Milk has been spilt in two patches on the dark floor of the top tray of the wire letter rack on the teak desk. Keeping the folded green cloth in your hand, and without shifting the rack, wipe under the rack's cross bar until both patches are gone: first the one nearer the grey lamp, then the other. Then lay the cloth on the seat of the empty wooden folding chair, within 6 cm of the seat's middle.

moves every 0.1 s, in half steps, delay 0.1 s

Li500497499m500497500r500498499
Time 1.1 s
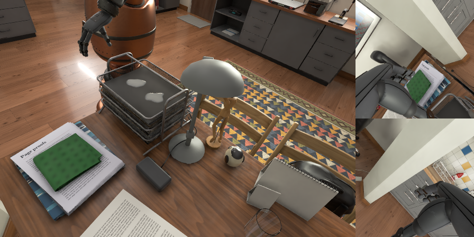C544 R344563438500600499433499426081t513490603i518589604m503590605r489590602e366484528 L441581411500600500568500573081t513510603i518411604m503411605r489410602e485480474

Li501490496m500485496r498484493
Li502491496m500482494r498483492
Li502492496m500484494r498484491
Li501492495m500489495r499491494
Li501492495m500492496
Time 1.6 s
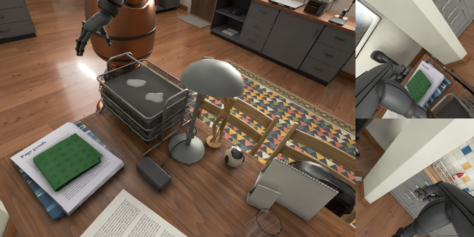C544 R344563438500600499433499425081t513490603i518589604m503590605r489590602e366484528 L441581411500600500568500573081t513511603i520401600m503391599r487391593e485480474

Lm500493497
Li501493495
Li501493495
Li500493495
Li500494495
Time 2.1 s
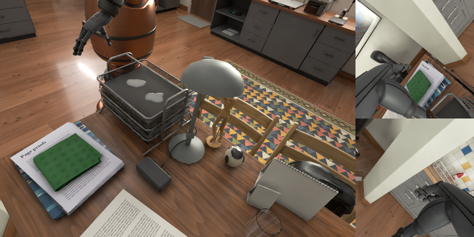C544 R344563438500600499433499425081t513490603i518589604m503590605r489590602e366484528 L441581411500600500568500573081t513511603i521393595m503382596r487388591e485480474

hold
hold
L497502485499498502500
L497504466496496502500
L496506442496496502500
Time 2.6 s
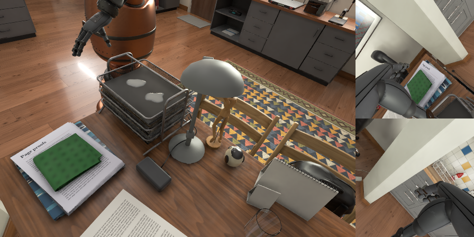C544 R344563438500600499433499426081t513490603i518589604m503590605r489590602e366484528 L440582407499600499567501574081t513511603i520391593m503382596r487388591e485482472

L494506427495494504500
L492508414493492505500
L492510405493490505500
L492510403493490505500
L491512400492490507500
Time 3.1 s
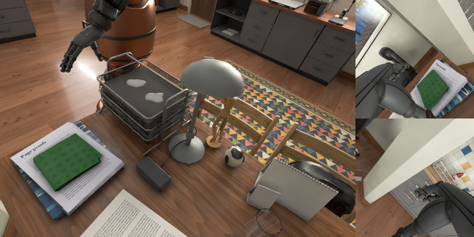C544 R344563438500600499433499426081t513490603i518589604m503590605r489590602e366484528 L438584384495600494561508579081t513511603i520391593m503382596r487388591e479493461

L492518403490492506500
L492524405491492504500
L493540413493492505500
L493556424494492506500
L496566442495494504500
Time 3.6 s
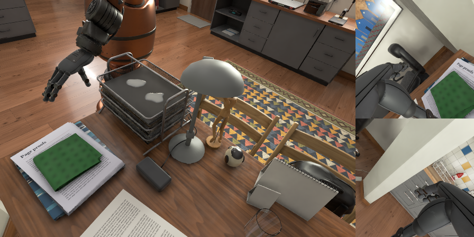C544 R344563438500600499433499426081t513490603i518589604m503590605r489590602e366484528 L436592361491599488555515582081t513511603i520391593m503382596r487388591e472508451

L497564461
R501498503 L500558477497498501500
L501548487
L501534494
L499522497
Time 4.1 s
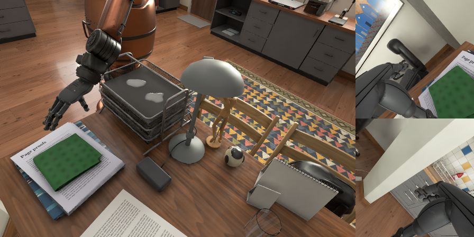C544 R344563438500600499433499426081t513490603i518589604m503590605r489590602e366484528 L435607353490599486553517583081t513511603i520391593m503382596r487388591e467530446

L500510500
L500502500
hold
hold
R500500500 L500500500
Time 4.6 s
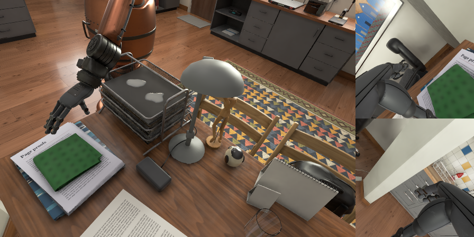C544 R344563438500600499433499426081t513490603i518589604m503590605r489590602e366484528 L435609353490598485553517583081t513511603i520390593m503382596r487388591e466533445

R500506500e500508500 L500508500e497506501
R500520500e500522500 L499520502e498518499
R500536500e500536500 L499534502e500534500
R500546500e501542498 L502546501e500546500
R501550503e501544498 L502550501e500550500
